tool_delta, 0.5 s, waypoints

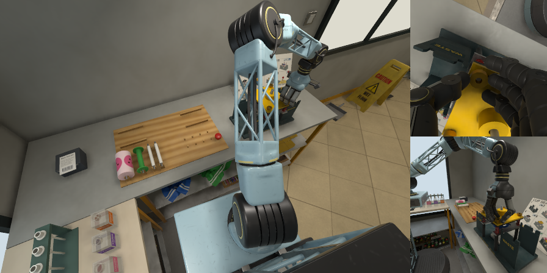R 485 662 763, 0 100 -1, -71 0 -70, 27, tips 0 -25 176, 30 17 176, 0 24 178, -30 17 176. Base. Head -19 53. Camera 889, 0 80 60, 100 0 0

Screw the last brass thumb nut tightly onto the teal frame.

R500500501500500500512t500494500i500511501m500505500r500512501 B500500500
